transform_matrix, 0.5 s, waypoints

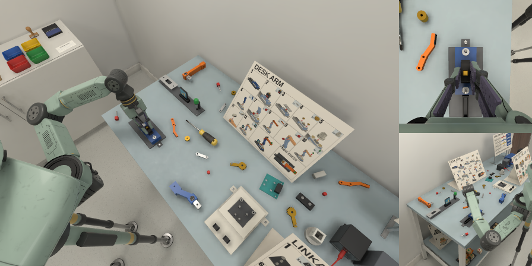R 547 -80 62, -18 -28 -94, -84 55 0, 19. Base. Camera 177 -476 795, 47 18 -86, 27 -96 -5
matrix: -0.517 -0.836 -0.183 0.547 -0.787 0.548 -0.282 -0.080 0.336 -0.002 -0.942 0.062; gripper: 0.019
base: 0.000 0.000 0.000

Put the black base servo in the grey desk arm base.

matrix: -0.517 -0.836 -0.183 0.547 -0.787 0.549 -0.281 -0.080 0.335 -0.002 -0.942 0.051; gripper: 0.001
